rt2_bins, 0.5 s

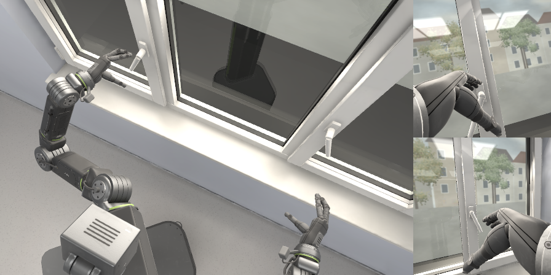R 580 -29 1409, 12 83 -55, 90 14 42, 81, tips 13 -10 103, 18 89 104, 3 90 105, -11 90 102, -24 88 86. L 220 553 1438, 79 0 -61, -46 -66 -60, 81, tips 13 10 103, 18 -89 104, 3 -90 105, -11 -90 102, -24 -88 86. Camera 262 -52 2221, 15 35 -92, 94 -33 3

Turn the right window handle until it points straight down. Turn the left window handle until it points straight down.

0 215 161 83 66 81 108 0 128 128 128 128 128 128 128 128 128 128 128 128 128 128 128 90 171 76 184 174 112 0 128 128 128 128 128 128 128 128 128 128 128 128 128 128 128
